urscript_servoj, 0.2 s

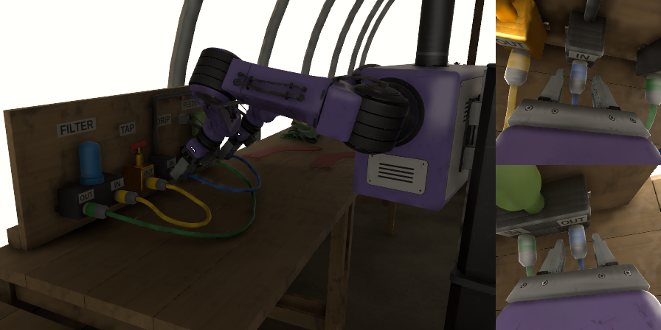R joints 95 34 70 77 -99 -49 -119, 718 -168 77, 63 12 -77, 18 -98 0, 52. L joints 104 17 58 83 -98 -67 -71, 669 88 79, 63 12 -77, 18 -98 0, 52. Torso joints 721. Base. Camera -197 954 432, 57 -78 -26, -80 -59 1
servoj([1.6549, 0.5896, 1.2146, 1.3493, -1.7264, -0.8519, -2.0852]) # right
rq_move(115) # right
servoj([1.8209, 0.3007, 1.0103, 1.4469, -1.7118, -1.1750, -1.2347]) # left
rq_move(113) # left
set_torso([0.721])
set_base([0.000, 0.000, 0.0000])

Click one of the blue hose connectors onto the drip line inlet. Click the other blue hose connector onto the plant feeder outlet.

servoj([1.7293, 0.6635, 1.2442, 1.4608, -1.6731, -0.9458, -2.0672]) # right
servoj([1.9082, 0.3518, 1.0450, 1.5503, -1.6393, -1.2565, -1.2209]) # left
set_base([0.000, 0.000, 0.0002])
